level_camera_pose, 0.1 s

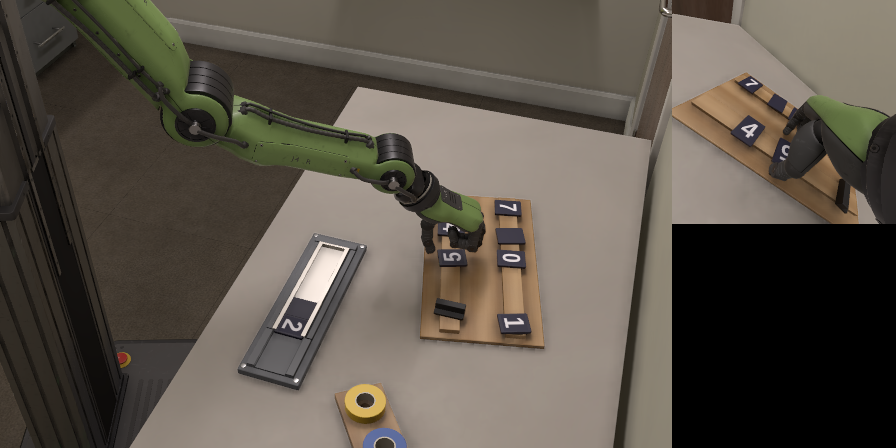R 183 912 1003, 2 100 9, 100 -2 1, 35, tips 15 12 124, 15 80 126, 6 44 74, -10 40 66. Base. Camera 946, 0 65 76, 100 1 0
R546728501502600509600498501035t500500500i500500500m500500500r500500500 B500500500

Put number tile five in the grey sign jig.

R546730501502600509600498501035
